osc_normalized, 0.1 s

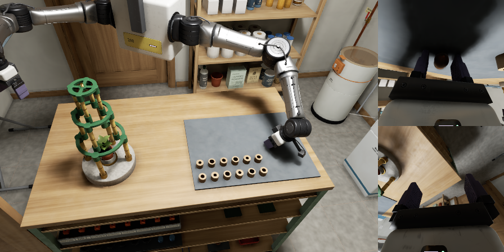R 619 -234 281, 0 0 -100, 0 -100 0, 94. L 223 715 28, -23 -36 -91, 84 -54 0, 49. Base. Camera 1030 642 882, -63 -26 -73, -40 92 2

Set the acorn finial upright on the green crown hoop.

[0.000, 0.000, 0.000, 0.000, 0.000, 0.000, -1.00, 0.000, 0.000, 0.000, 0.000, 0.000, 0.000, 0.80, 0.000, 0.000, 0.000]
